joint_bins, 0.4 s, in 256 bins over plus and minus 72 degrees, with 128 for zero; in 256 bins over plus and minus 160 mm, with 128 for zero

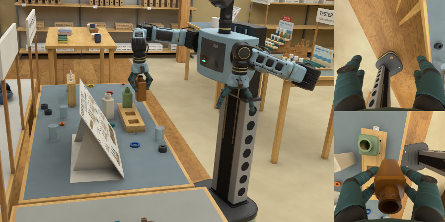R joints 96 43 -95 107 -83 93 71, 432 -154 160, -9 -5 -99, -99 14 8, 44, tips 19 -29 130, 19 31 131, -19 30 131, -19 -30 131. L joints 115 107 -94 131 -83 109 -11, 296 410 229, 0 1 -100, 80 -59 0, 112, tips 19 66 131, 19 -66 131, -19 -66 131, -19 66 131. Torso joints 682. Base. Camera 1271 1475 728, -49 -80 -35, -86 51 5

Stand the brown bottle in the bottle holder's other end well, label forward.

124 88 128 76 129 131 124 66 128 128 128 128 128 128 128 128 128 128 128 128 128 128 128 128 128 128 128 255 128 128 128 128 128 128 128 128 128 128 128 128 128 128 128 128
